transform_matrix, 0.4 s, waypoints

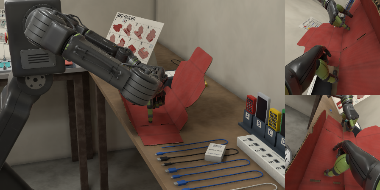R 425 -15 816, 0 1 -100, 33 94 1, 57, tips 15 -3 124, 15 94 125, 6 44 74, -10 40 66, -21 39 60. L 519 190 833, 52 -23 -83, -22 90 -38, 35, tips 15 -13 111, 15 -81 112, 6 -44 74, -10 -40 66, -21 -39 60. Base. Camera -49 -1480 1471, 27 90 -35, 96 -29 -1
right matrix: -0.943 0.332 -0.004 0.425 0.332 0.943 0.011 -0.015 0.007 0.009 -1.000 0.816; gripper: 0.057; thumb: 0.015 -0.003 0.124; index: 0.015 0.094 0.125; middle: 0.006 0.044 0.074; ring: -0.010 0.040 0.066; little: -0.021 0.039 0.060
left matrix: -0.827 -0.220 0.518 0.519 -0.380 0.897 -0.225 0.190 -0.416 -0.383 -0.825 0.833; gripper: 0.035; thumb: 0.015 -0.013 0.111; index: 0.015 -0.081 0.112; middle: 0.006 -0.044 0.074; ring: -0.010 -0.040 0.066; little: -0.021 -0.039 0.060
base: 0.000 0.000 0.000

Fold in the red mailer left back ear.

right matrix: -0.942 0.335 -0.009 0.424 0.335 0.942 0.002 -0.017 0.009 -0.001 -1.000 0.802; gripper: 0.044; thumb: 0.016 0.006 0.126; index: 0.014 0.099 0.125; ring: -0.010 0.040 0.065
left matrix: -0.822 0.056 0.567 0.534 -0.175 0.923 -0.343 0.181 -0.543 -0.381 -0.748 0.829; ring: -0.010 -0.041 0.066; little: -0.021 -0.039 0.059
